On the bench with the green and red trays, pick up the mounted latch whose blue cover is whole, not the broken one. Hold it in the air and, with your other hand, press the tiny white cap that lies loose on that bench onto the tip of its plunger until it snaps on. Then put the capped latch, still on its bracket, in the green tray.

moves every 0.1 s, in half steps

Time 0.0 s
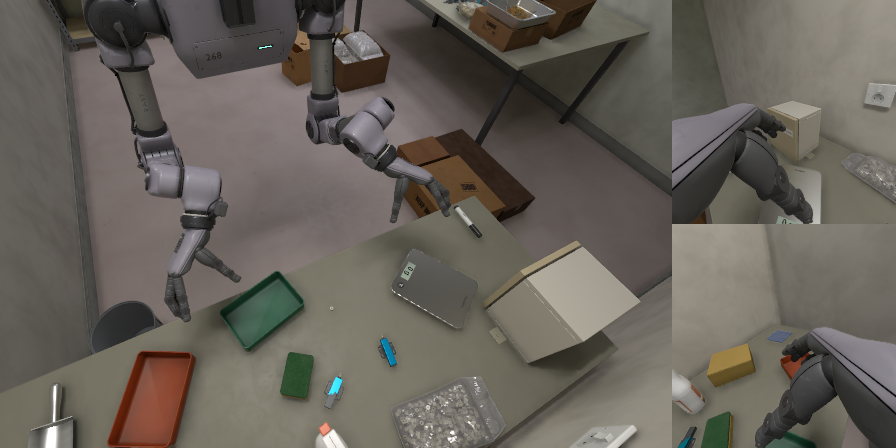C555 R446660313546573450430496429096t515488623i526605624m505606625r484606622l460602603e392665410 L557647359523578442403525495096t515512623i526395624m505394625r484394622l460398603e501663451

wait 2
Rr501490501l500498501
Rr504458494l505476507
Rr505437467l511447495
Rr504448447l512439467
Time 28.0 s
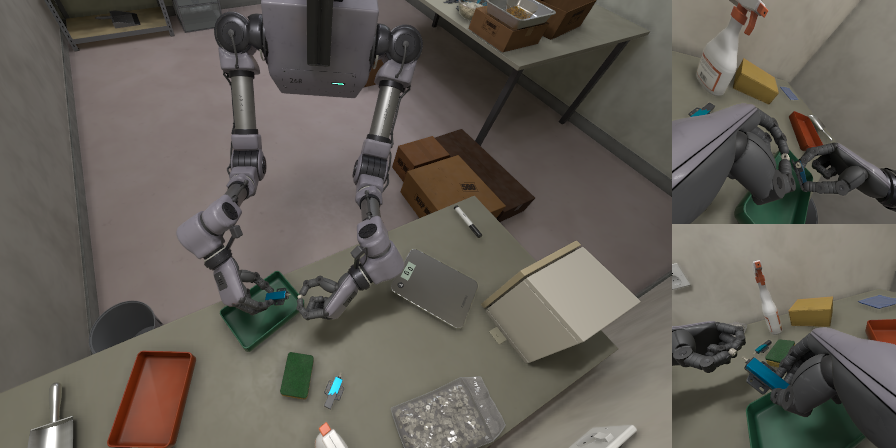C555 R471690324573568503501503400013t515531624i522560624m505557625r488543555l472540550e446681425 L489682320406531516511482598001t516467608i522445609m505456567r488459560l473462555e537676418

hold
hold
hold
hold
L497498500500504500500t500497499i500501500m500500501
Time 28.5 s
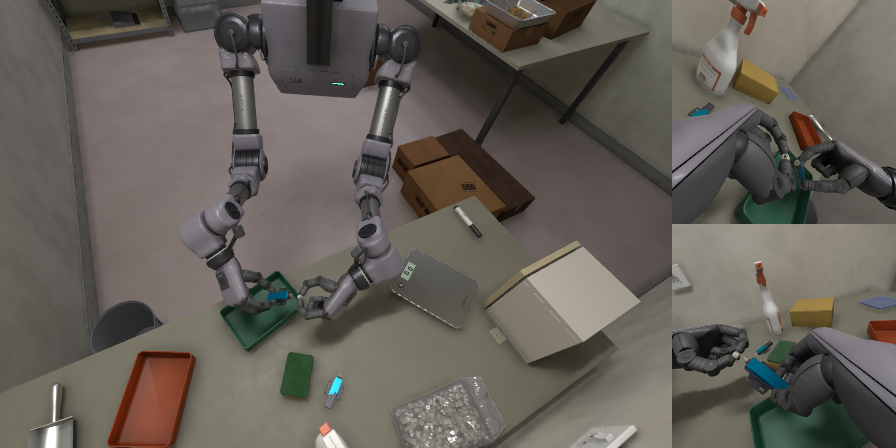C555 R472690324573568503501503400013t515531624i522560624m505557625r488543555l472540550e447681425 L489682320406531517511482598001t516467608i522445609m505456567r488459560l473462555e537676418

L494496502500506500500t500496499i500502500
L490494503500508500500t500496498m500499500
L488494504499510498500i500504499m500500499
L490494503499508498500l500500499
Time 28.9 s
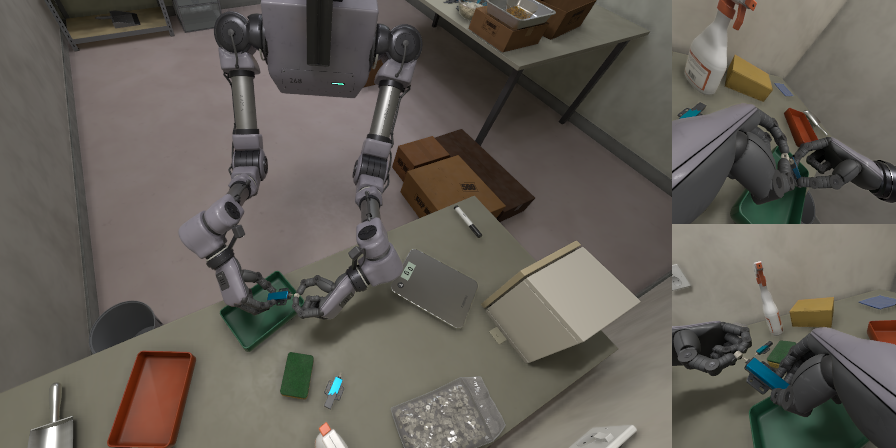C555 R472690324573568502501503400013t515531624i522560624m505557625r488543555l472540550e447681425 L487681321408531522517482597000t515465607i522445611m505456567r488459560l473462555e537674416

L493494500500506500500
L496498501
hold
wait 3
L498502501
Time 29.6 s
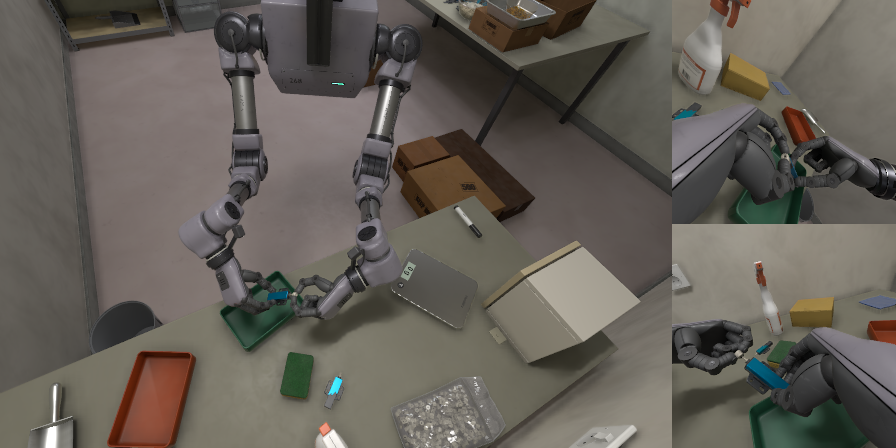C555 R472690324573568503501503400013t515531624i522560624m505557625r488543555l472540550e447681425 L487680321408531524519482596000t515466607i522445611m505456567r488459560l473462554e537673415

L496504501
L494504502
L496502501
L496502501
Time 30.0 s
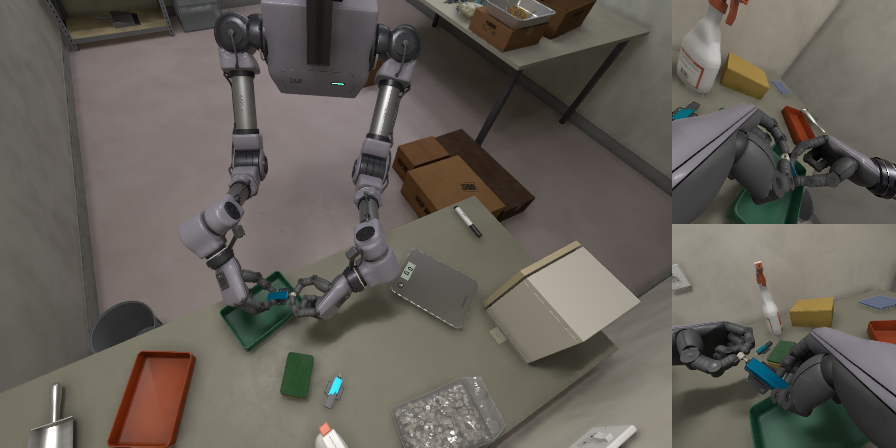C555 R472690324573568503501503400013t515531624i522560624m505557625r488543555l472540550e447681425 L486681322408531524519482596000t515466607i522445611m505456567r488459560l473462554e536673415

L496504501
hold
hold
hold
hold
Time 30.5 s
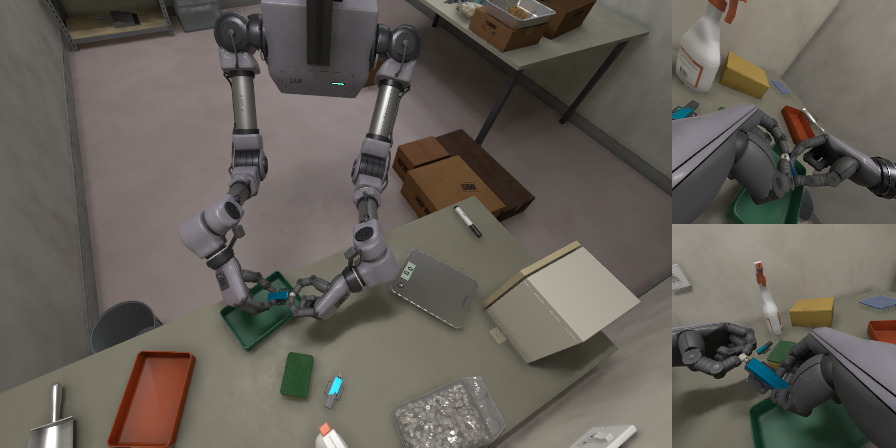C555 R472690324573568503501503400013t515531624i522560624m505557625r488543555l472540550e447681425 L485681322408531524519482596000t515466607i521446611m505456567r488459560l473462554e536673415

Lt502497499i500504497
hold
hold
Lt500498500i500502499
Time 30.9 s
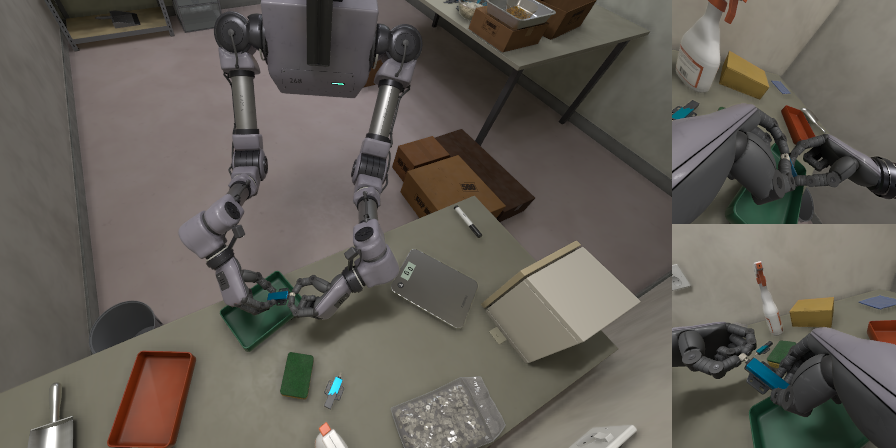C555 R472690324573568503501503400013t515531624i522560624m505557625r488543555l472540550e447681425 L485681322408531524519482596000t516466608i522446610m505456567r488459560l473462554e536673415

Lt499500500i500500501
Li500499501
Lt500501499i500499500
Li500499499
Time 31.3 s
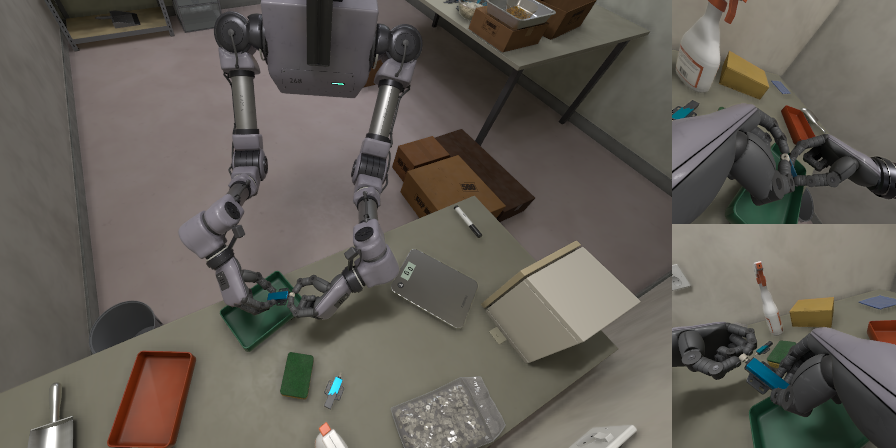C555 R472690324573568503501503400013t515531624i522560624m505557625r488543555l472540550e447681425 L485681322408531524519482596002t515467608i522444611m505456567r488459560l473462554e536673415

Lt500502499i500499499
Lt500503500i500497500
hold
Lt500501501i500496500m500500503r500501503l500501502
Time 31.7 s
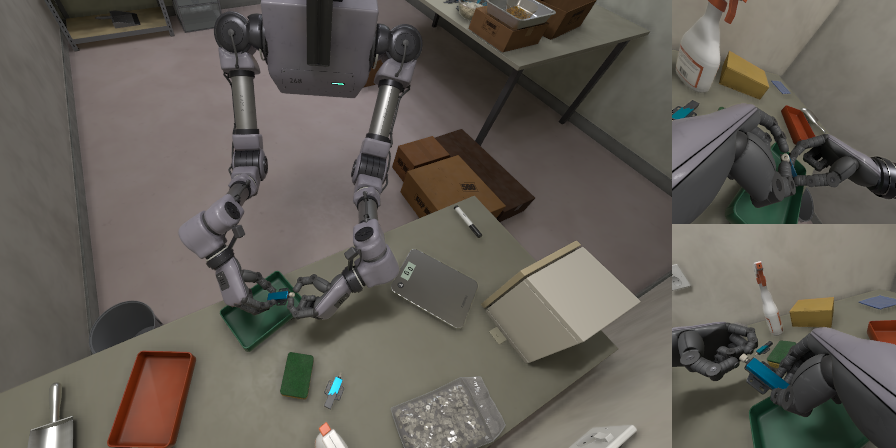C555 R472690324573568503501503400013t515531624i522560624m505557625r488543555l472540550e447681425 L485681322408531524519482596006t515470607i522441611m505456567r488459560l473462554e536673415

Lt500499501m500500505r500501504l500501504
L500498500499498498500t500498501m500500505r500501505l500501504
L504494499497496500500m500500504l500500503
L507492500497494502500r500500502l500500502
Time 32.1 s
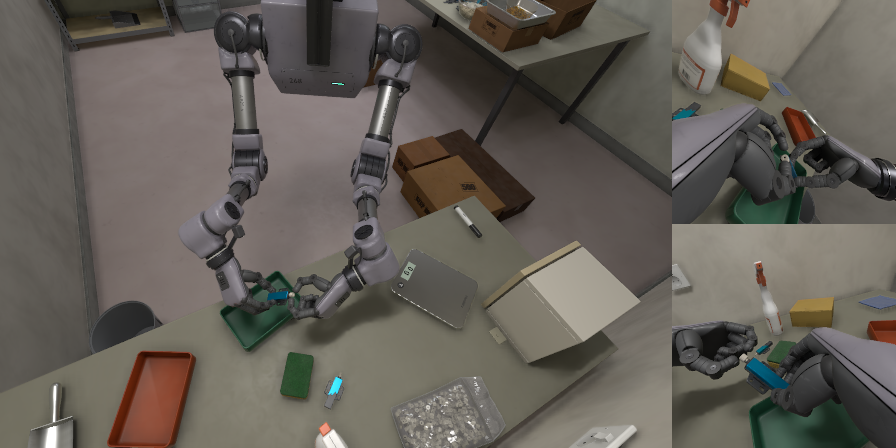C555 R472690324573568503501503400013t515531624i522560624m505557625r488543555l472540550e447681425 L486681321408531522517483597005t515468608i522439610m505457573r489460565l473463558e535674416

L508492501497494502500m500500502
L506494501497494502500
hold
L500498500500500500500
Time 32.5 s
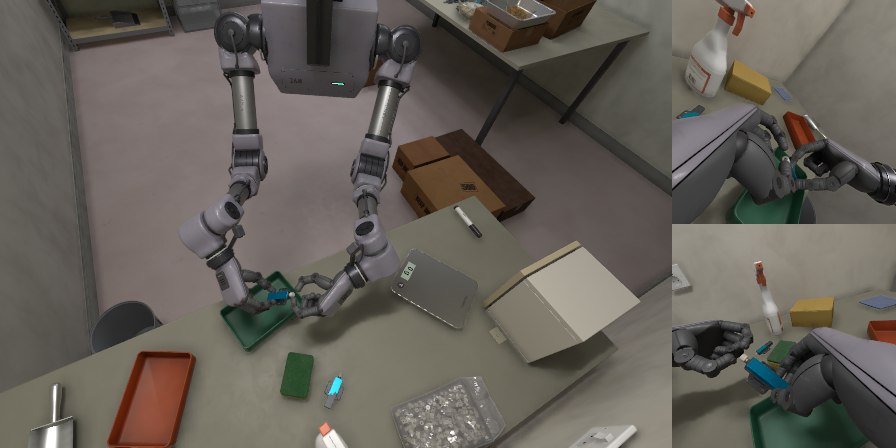C555 R472690324573568503501503400013t515531624i522560624m505557625r488543555l472540550e447681425 L486680322407531518514485598005t515468609i522439610m505457574r489460566l473463559e535676418

R500500500 L500498500
hold
Lt501497500i500504499
L500500500501500502500t500495500i499506499
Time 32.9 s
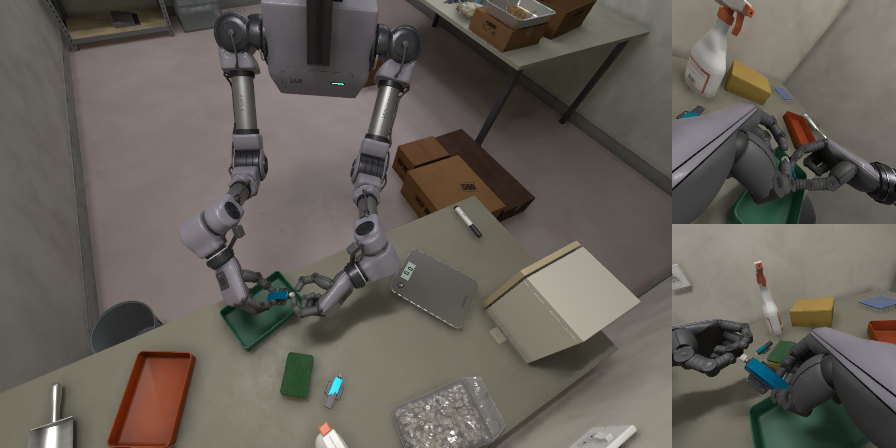C555 R472690324573568503501503400013t515531624i522560624m505557625r488543555l472540550e447681425 L487679322407531519515485598003t515467609i522441610m505457574r489460566l473463559e535675418

hold
L500500497t500496500i500505500
Lt500497500i499505500
L500502500t500497500
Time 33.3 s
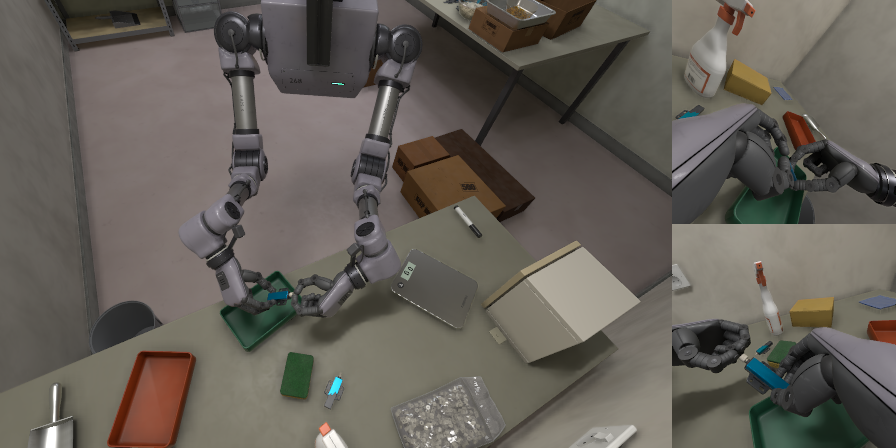C555 R472690324573568503501503400013t515531624i522560624m505557625r488543555l472540550e447681425 L487679321407530519515484598000t515462609i521448610m505457574r489460566l473463559e536675417

L497502502t500496500i500503500
L494504502t500496500
L491506501t501499499i500502499
Rt502527490i499488495m500484491 L491508501t501497498i500505497m500500498r500500499l500500499
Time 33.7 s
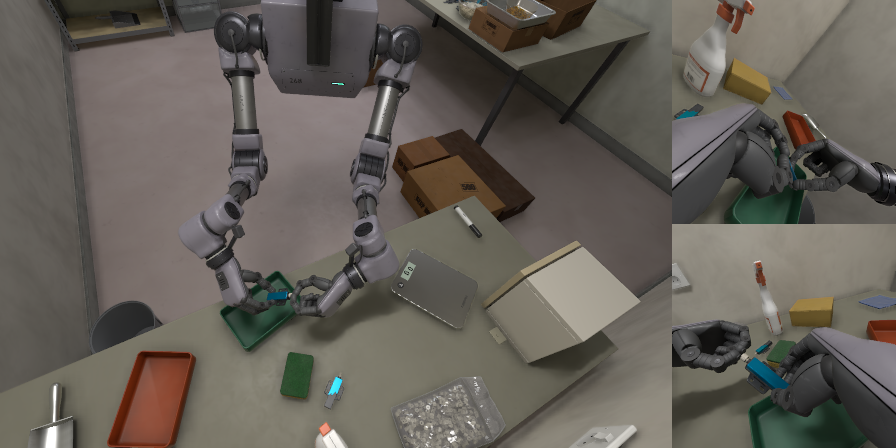C555 R472690324573569503500503400013t515531624i522560624m505557625r488543555l472540550e447681425 L486680321407530519515485598000t516459608i521449610m505457574r489460566l473463559e535675418

Rt503531488i499486494m500482490 L490508503t501495497i499507496m500500497r500500497l500500497
Rt503534485i499484493m500481489 L488508504t501494497m500500497
Rt504536483i499484493m500480488 L488510504m500500497r500500497
L488510504m500500497r500500497l500500498
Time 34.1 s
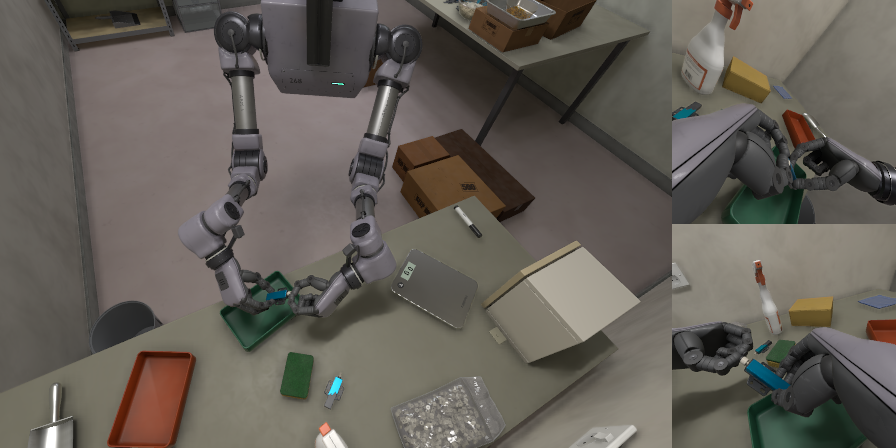C555 R471690324572569503500503400012t513531624i522559623m505557625r488543555l472540550e447681425 L484681322407530519515485598000t516459607i521450609m505456570r489460562l473463556e534675418

Rt506536483 L486510505m500500497l500500498
L485512503m500500497r500500497l500500498
L485512503m500500497r500499497l500499498
Lt501494499m500500497l500499498
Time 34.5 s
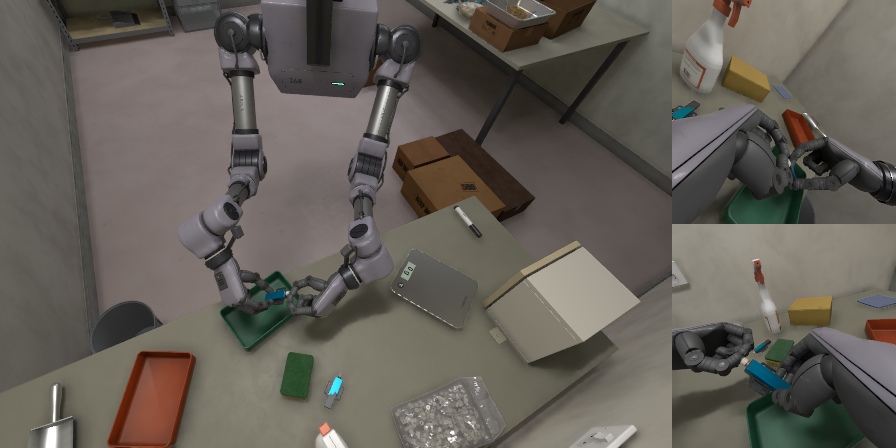C555 R471691324572569503500504400012t513531624i522558623m505557625r488543555l472540550e446681425 L483682322407530518514485598000t516459606i521451608m505456567r488459558l473462554e533675419

Lm500500497r500499498l500499498
Lm500500497r500499498l500499498
Lm500499498
Rt508537483 Lr500499499l500499499
Lm500499499r500499499l500499499
hold
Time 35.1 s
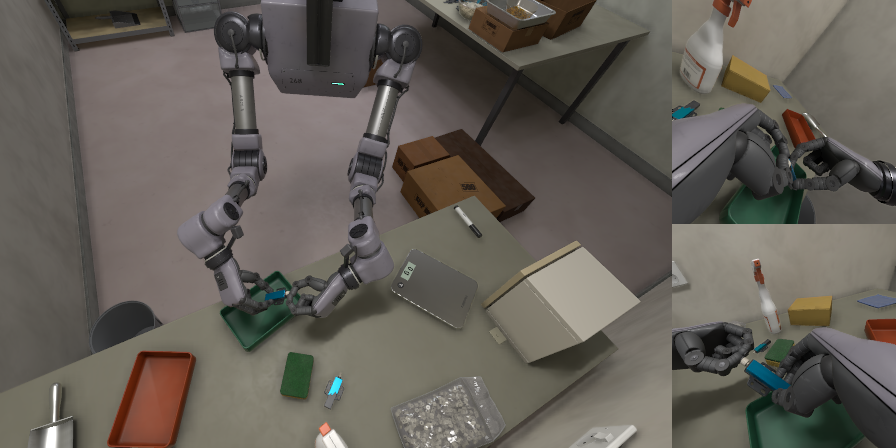C555 R471691324572569503500504400012t513530624i521558623m505557625r488543555l472540550e446681425 L483682322407530518514485598000t516459606i521451608m505455563r488457556l472460551e533675419

hold
L487510506
L486512508
L484514509
L483516507
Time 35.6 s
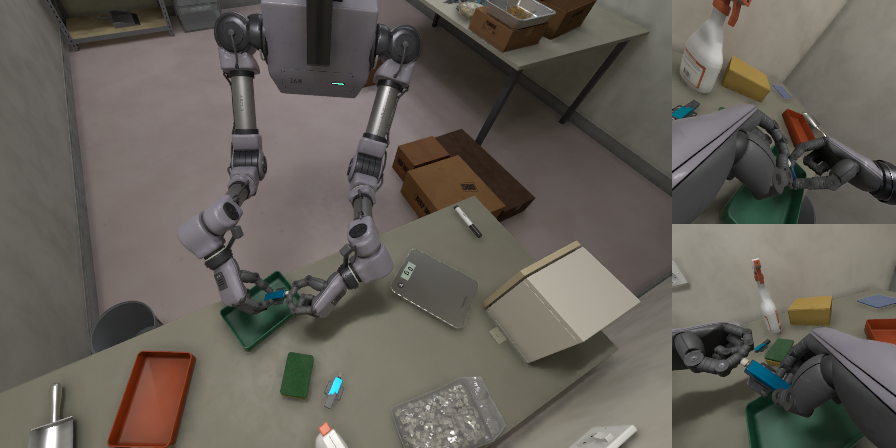C555 R471691324572569503500504400012t513530624i521558623m505557625r488543555l472540550e446681425 L483683322407531518514485598000t516459606i521451608m505455563r488457556l472460551e533676419

Rt507539481i499487495m500482490 L483514507
hold
hold
hold
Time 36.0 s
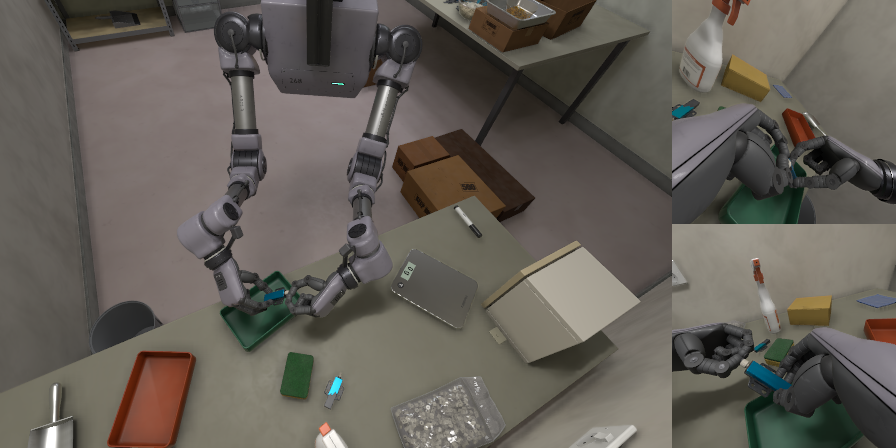C555 R470691324572569503500504400012t512531624i522559624m505558625r488543555l472540550e446681425 L483683322407531518514485598000t516459606i521451608m505455563r488457556l472460551e533676419

hold
L483514504
L480516507
L479516508
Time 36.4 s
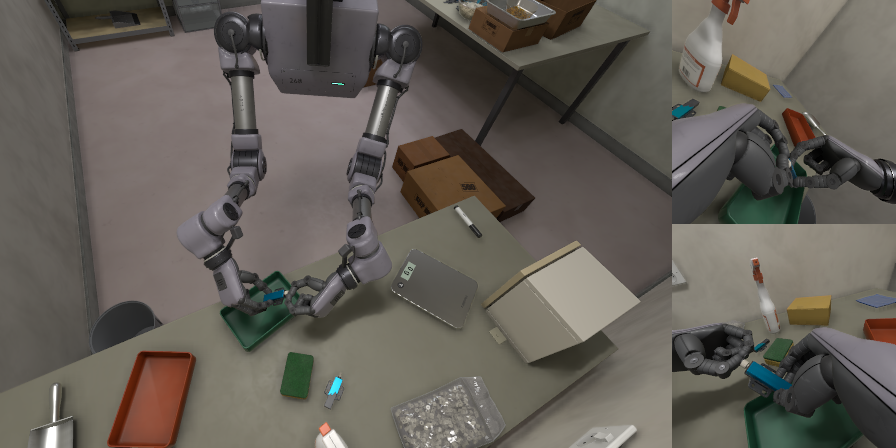C555 R470691324572570503500504400012t511531624i522559624m505558625r488543555l472540550e446681425 L482683322407531518514485598000t516459606i521451608m505455563r488457556l472460551e533676419

L479516508
L480516507
hold
hold
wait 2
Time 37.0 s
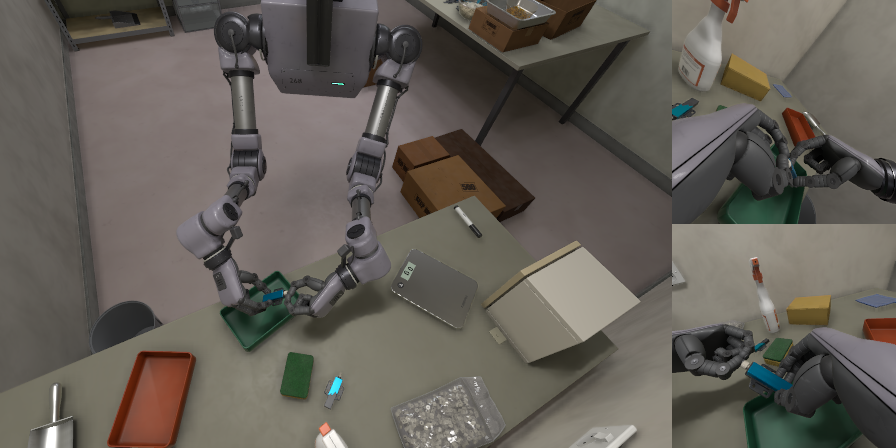C555 R470691324572570503500504400012t510532624i522559624m505559625r488543555l472540550e446681425 L482684322407531518514485598000t516459606i521451608m505455563r488457556l472460551e532676419

L477514506
L475516506
L475516506
L483510504
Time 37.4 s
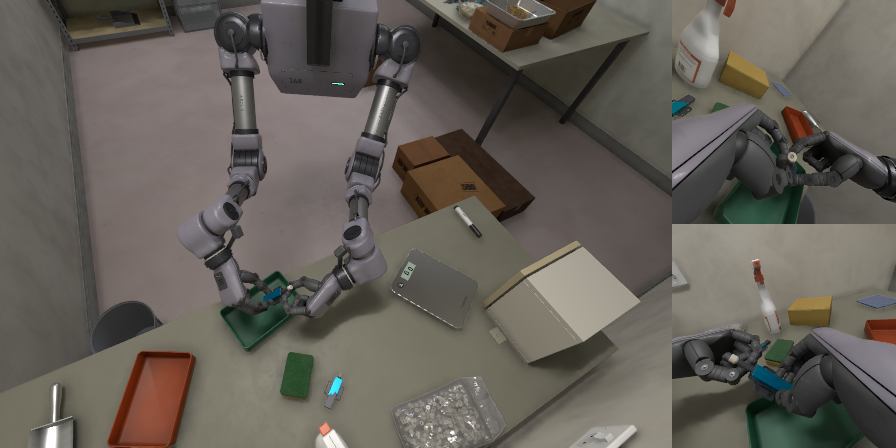C555 R471691324572569503500504400012t509532623i521558624m505559626r488543555l472540550e446681425 L480685323407530518514485598000t515459606i521451608m505455563r488457556l472460551e531676420

L485510506
hold
hold
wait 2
L497504502
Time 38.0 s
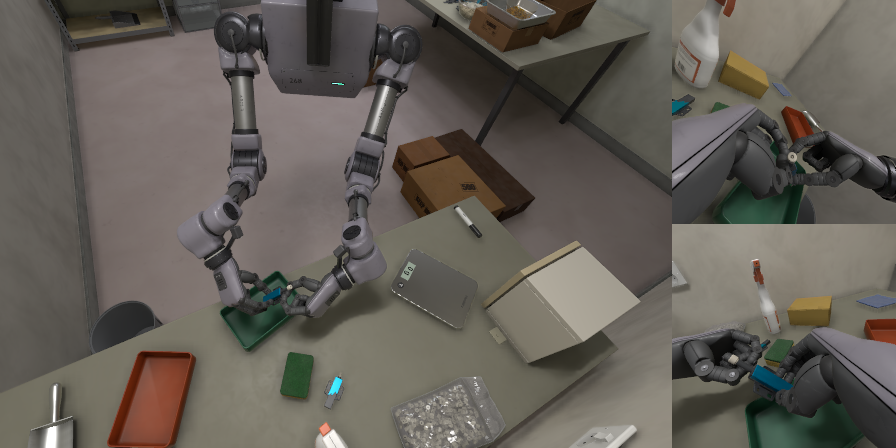C555 R470691324572569503500504400012t508532623i521558624m505559626r488543555l472540550e446681425 L480685323407530518514485598000t515459606i521451608m505455563r488457556l472460551e531676420

L506500501
L513498498
L518500497
L521504495
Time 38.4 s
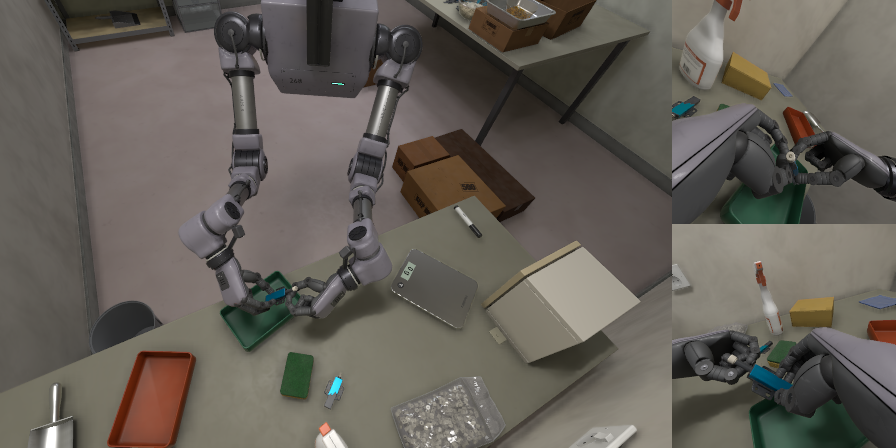C555 R472690324573568503501503400012t511532623i522559624m505559626r488543555l472540550e447681425 L483685322407530519515484598000t515458607i521450609m505455563r488457556l472460551e533676419

Rt508534484i499487495m500481490 L522504497t501496498
Rt505526489i499490496m500485492 L515502497t501495498
Rt505526490m500485493 L506500498i499507496
hold
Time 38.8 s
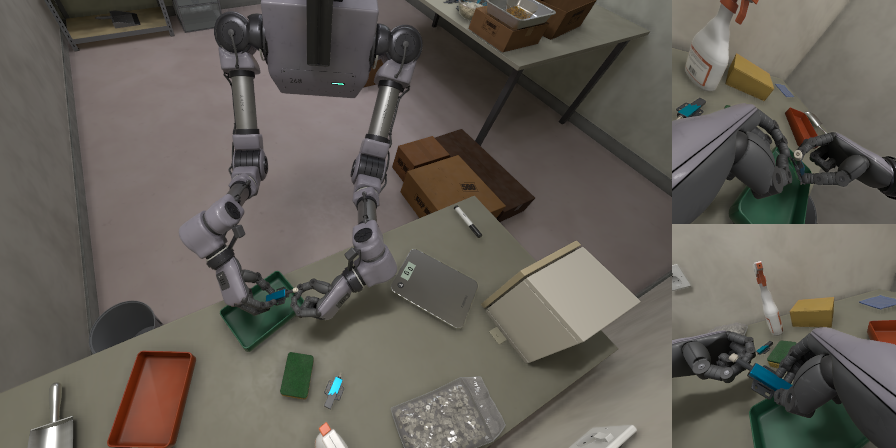C555 R472690324573568503501503400012t511532623i522560624m505559626r488543555l472540550e447681425 L486685322407530519515484598000t515459608i521450610m505455563r488457556l472460551e536676419

Rt505526490
hold
Lt501496498i499504497m500499499r500499499l500499499
Lt501499499i500502498m500500501r500500501l500500501
Li500501498m500501503r500501503l500501502
Rt504526490 L503498500t501500500m500501504l500501503
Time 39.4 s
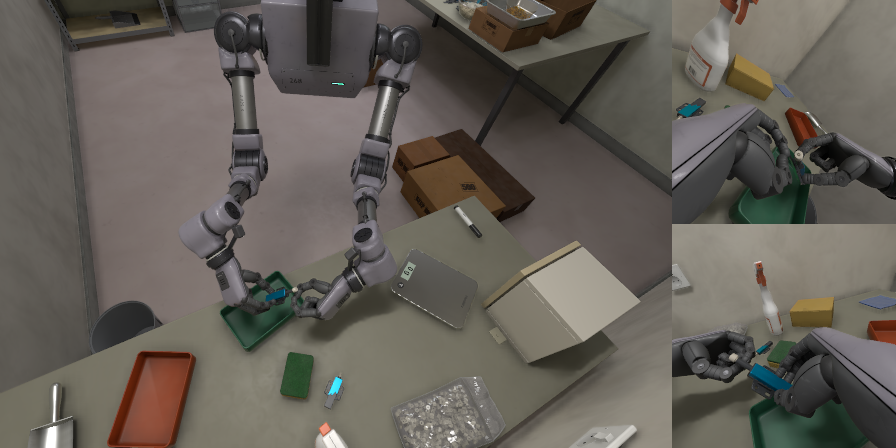C555 R472690324573568503501503400013t511532623i522560624m505559626r488543555l472540550e447681425 L486685322407530519515484598000t515459607i521450609m505455563r488457556l472460551e536676418

R493506500 L513488501t500503500i500497499m500501504r500501504l500501503
R488510501 L527478500t500510502i501489501m500500506r500501505l500501505
R487512499499496508500 L548470505t500513501i501485501m500501508r500501506l500501505
R490508500497494517500 L566468510t500511501i501487501m500500506r500501505l500501505
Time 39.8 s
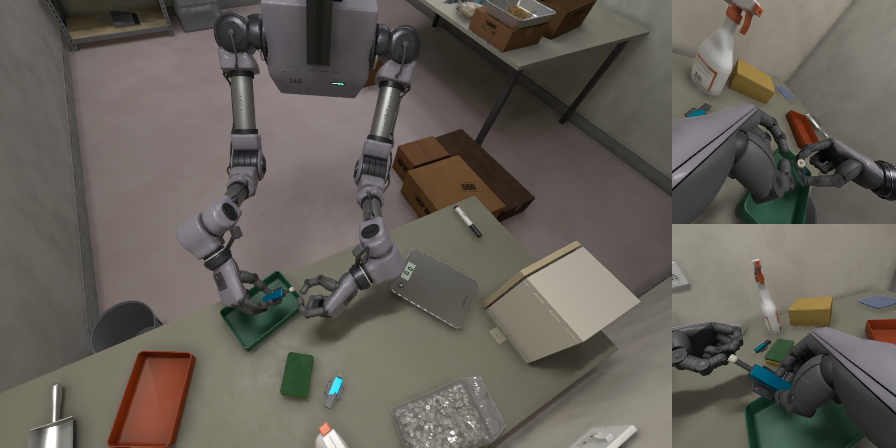C555 R470691324571570503502503400012t510532623i522559624m505560626r488543555l472540550e446681425 L491681322407530519515485598004t515467609i522440610m505456571r489459562l473462556e539677418

R492504499496490525500 L576472515t500506499m500500504r500501504
R493502500496488532500 L577476519i500498500
R493502500495486535500 L559482514t501500500
R491504501495486535500t504528489m500483492 L541488510i500501500
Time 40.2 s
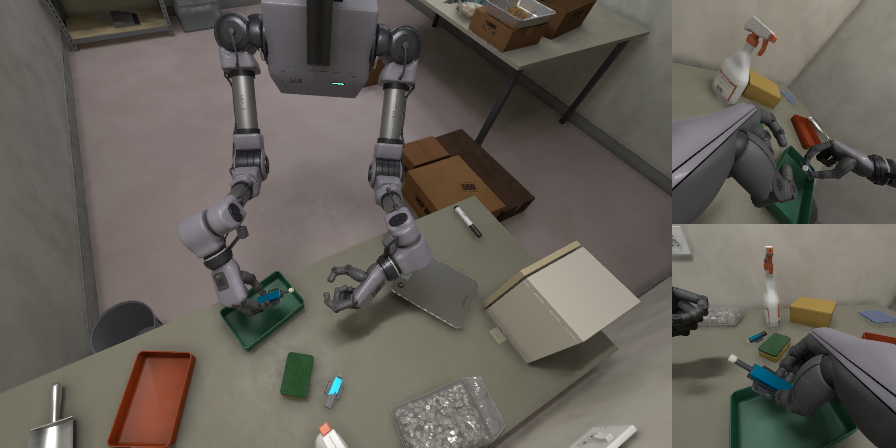C555 R468693324554584506510501400012t510532623i522559624m505560626r488543555l472540550e449678422 L506676325407530519514484598013t515473608i523434610m505456574r489460566l473462559e550680420

R490504500495486535500t504526490m500484492 L521494505
R493502500497486537500
R493502500497486537500t506529488i499489496m500482491
R493506500495484535500t505527489i499490496m500483491
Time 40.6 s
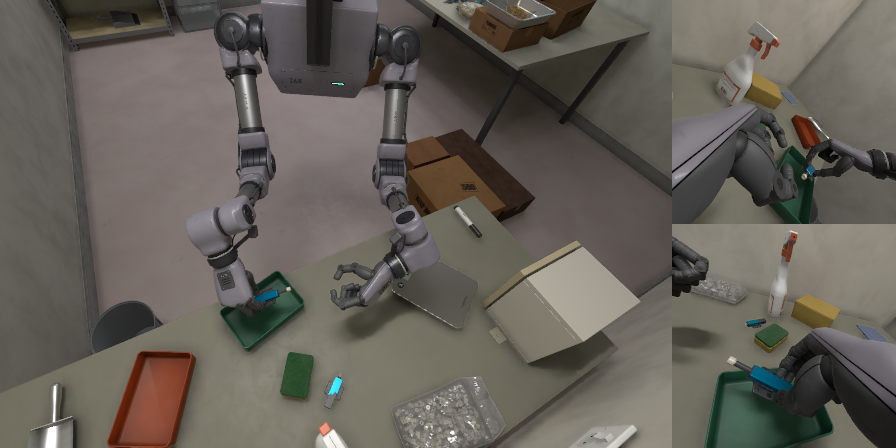C555 R465694324530595507519502402012t508532623i522559624m505560626r488543555l472540550e455675419 L509675326407530519515484598013t516473609i523434610m505456574r489460566l473462559e553680420

R494514502495484535500t505525491i499491497m500484492
R494524502496488532500
R496546501496492522500
R498566501496494512500
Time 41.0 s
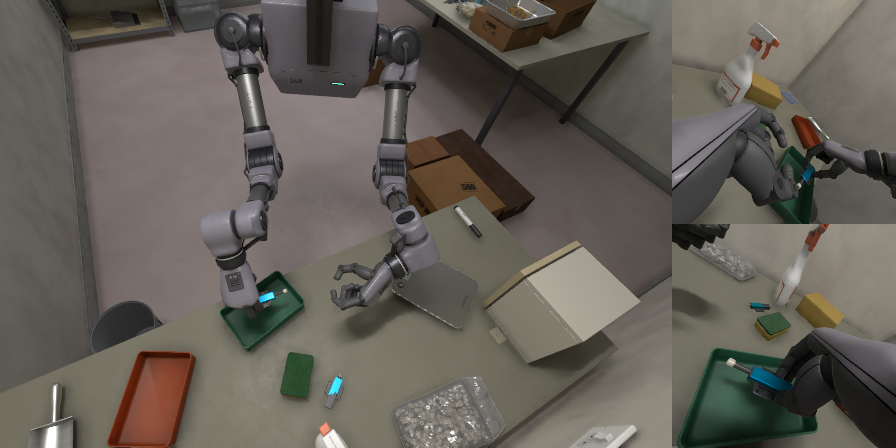C555 R463700324508600506528504404012t508532623i522559624m505560626r488543555l472540550e459675420 L509675326407530519515484598012t516473609i523434610m505456574r489460566l473462559e553680420

R497572502499498506500
R498560501
R500542500 L500500500
R502528499
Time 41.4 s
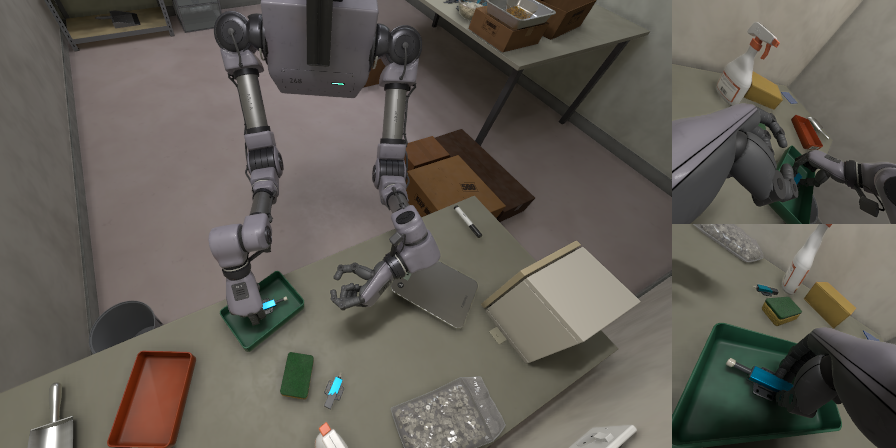C555 R462713325505600506529504404012t508532623i522559624m505560626r488543555l472540550e459677423 L509675326407530519515484598012t516473609i523434610m505456574r489460566l473462559e553680420

R500514500
hold
hold
hold
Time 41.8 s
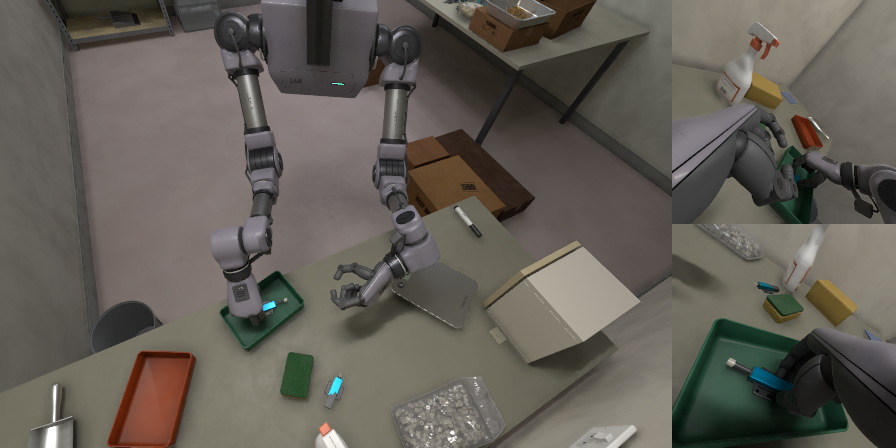C555 R462714325505600506529504404012t508532623i522559624m505560626r488543555l472540550e459678423 L509675326407530519515484598012t516473609i523434610m505456574r489460566l473462559e553680421

R500502500
R500504500
hold
hold
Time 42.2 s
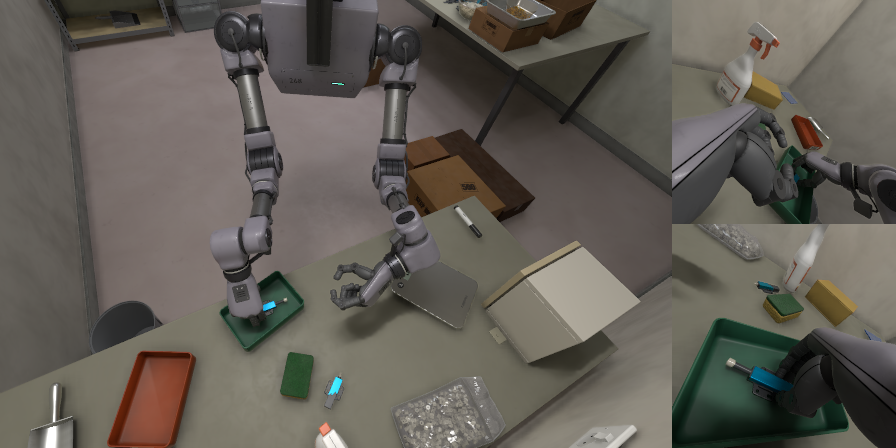C555 R462715325505600506529504404012t508532623i521558624m505560626r488543555l472540550e459678423 L509675326407530519515484598012t516473609i523434610m505456574r489460566l473462559e553680421

Rt505521493i500493498m500487494
R500500500t502507498i500498499m500495498
Rt500499500i500501500m500501500
hold
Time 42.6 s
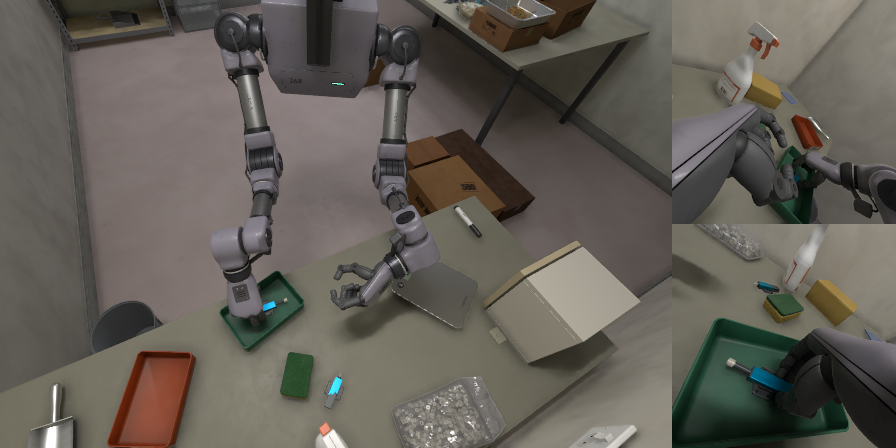C555 R462715325505600506529504404015t508530624i522559624m505561626r488543555l472540550e459678423 L509675326407530519515484598012t516473609i523434610m505456574r489460566l473462559e553680420

Ri500501500m500501500
R500498500t500500499i500501500m500501500
R500486500t500498500i500503500m500503500
R500470500t502494500i501507501m500508499r500499503l500499502
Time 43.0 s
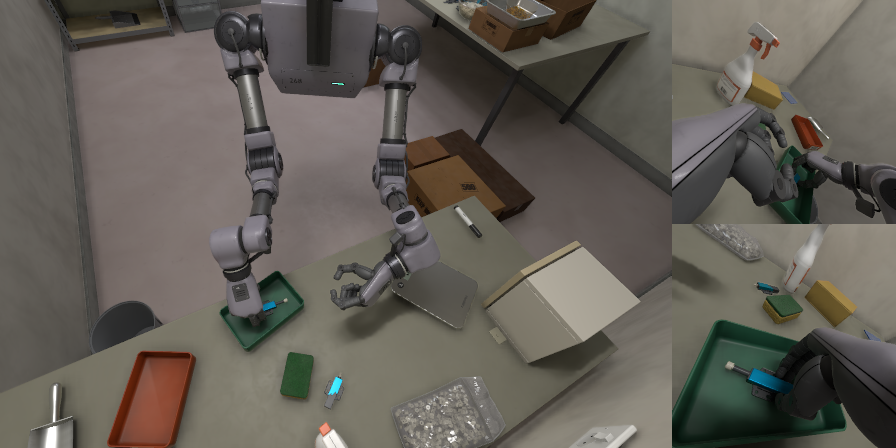C555 R462713325505600506529504404019t508528623i522561624m505563626r488543555l472540550e459678423 L509675326407530519515484598012t516473609i523434610m505456574r489460566l473462559e553680420

R500452500t505495501i501508501r500497506l501498505
R500436500t506498501m500504499r500498508l501498506
R501420504i500502501r500498506l500498505
R500416510t503501500r500500505l500499504
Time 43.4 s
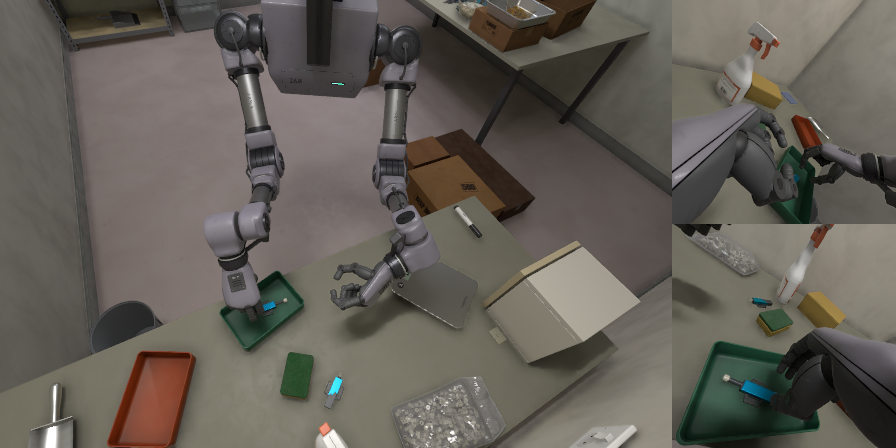C555 R462698325505600505529504404029t514525624i522568625m505569625r489540563l473538557e460675421 L509675326407530519515484598012t516473609i523434610m505456574r489460566l473462559e553680420

R500424517
R501434522l500500502
R501452519
R501468512
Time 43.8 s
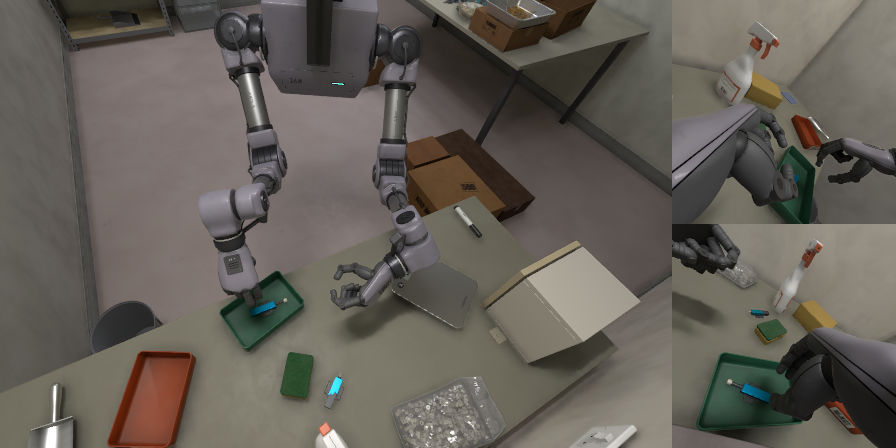C555 R462686329505600505529504404028t515525624i522568626m505569625r489540566l473537559e462673420 L509675326407530519515484598012t516473609i523434610m505456574r489460566l473462559e553680420

R499484506
hold
R500500500
hold
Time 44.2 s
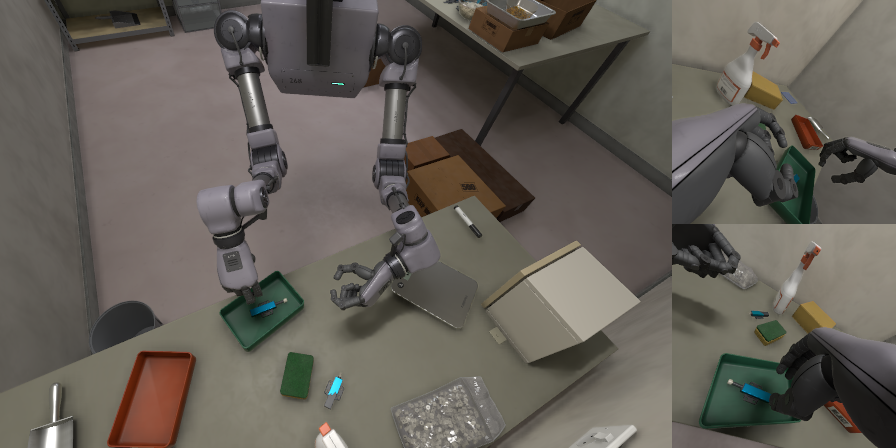C555 R462685330505600506529504404028t515525624i522568626m505569625r489540566l473537559e463673419 L509675326407530519515484598012t516473609i523434610m505456574r489460566l473462559e553680420

hold
hold
hold
hold
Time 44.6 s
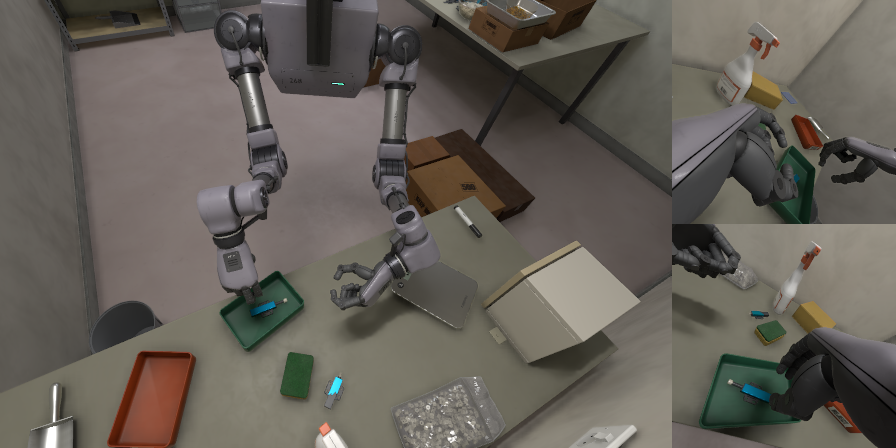C555 R462685330505600506529504404028t515525624i522568626m505569625r489540566l473537559e463673419 L509675326407530519515484598012t516473609i523434610m505456574r489460566l473462559e553680420

done
